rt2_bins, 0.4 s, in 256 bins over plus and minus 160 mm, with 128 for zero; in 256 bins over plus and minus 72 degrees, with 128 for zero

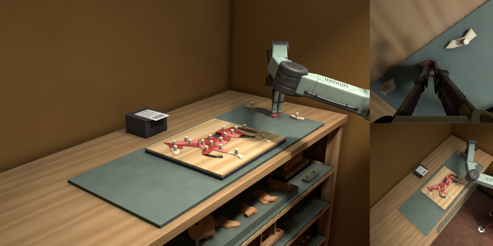R 730 -121 46, -1 0 -100, -83 56 1, 9. Base. Camera -118 1448 617, 61 -71 -34, -76 -65 0

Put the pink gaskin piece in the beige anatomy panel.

0 128 128 137 128 128 128 255 128 128 128
